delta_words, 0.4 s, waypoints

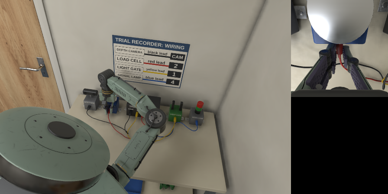R -162 881 856, 0 100 -1, 99 0 -13, 12. Base. Camera 933, 4 66 75, 100 -7 0

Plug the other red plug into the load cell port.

R right 1 away 5 tipaway 1 close 12 B500500500
